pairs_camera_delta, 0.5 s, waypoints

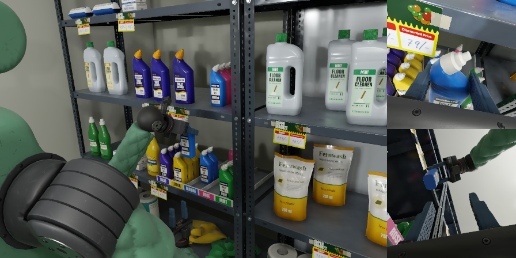R -60 304 1228, -5 -95 -29, -63 26 -73, 55. L -18 8 1202, 60 19 78, 77 14 -62, 55. Base. Camera 642, -6 -96 -29

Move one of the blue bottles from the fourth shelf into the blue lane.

R: position x=+0 y=+0 z=+0 rotation rx=+0.0 ry=+0.0 rz=+0.1 | L: position x=+5 y=+62 z=+46 rotation rx=+0.3 ry=+0.0 rz=-0.3 grip=-9 | base forward=+0 left=+0 turn_left=+0.0
